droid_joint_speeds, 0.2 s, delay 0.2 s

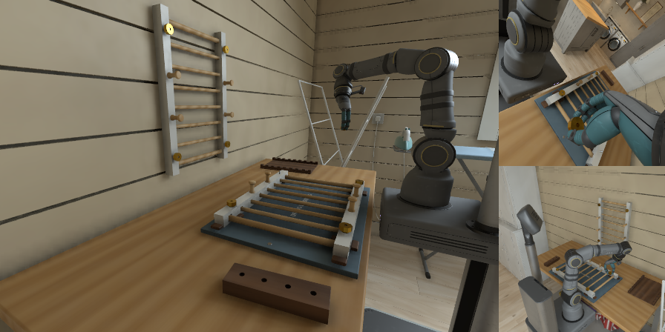R joints 1 0 -26 96 23 103 -127, 335 -81 230, 2 -12 -99, -21 97 -13, 20, tips 13 22 105, 21 54 105, 6 55 105. Torso joints 494. Base. Camera 207 930 309, 46 -85 -24, -88 -47 0

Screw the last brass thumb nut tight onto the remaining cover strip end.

[1.91, 0.25, 2.52, -0.08, -0.20, -0.17, -0.05, 0.93, 0.000, 0.000, 0.000, 0.000, 0.000, 0.000, 0.000, 0.000, 0.000, -0.001, 0.000, 0.000, 0.00]
